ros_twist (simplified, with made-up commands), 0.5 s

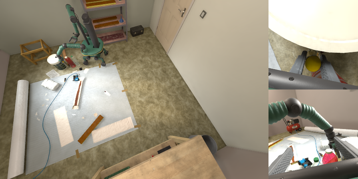R 383 16 523, 27 96 -7, 96 -27 6, 110. L 659 345 210, 23 -4 -97, -19 -98 -1, 35. Base. Camera -1017 1707 2059, -2 -39 -92, -100 -5 5

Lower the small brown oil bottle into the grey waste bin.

right_twist: {linear: {x: 0.000, y: 0.000, z: 0.000}, angular: {x: 0.00, y: 0.00, z: 0.00}}
right_gripper: {position: 0.110}
left_twist: {linear: {x: -0.043, y: 0.028, z: 0.199}, angular: {x: -0.01, y: -0.01, z: -0.03}}
left_gripper: {position: 0.032}
cmd_vel: {linear: {x: 0.000, y: 0.000}, angular: {z: 0.000}}
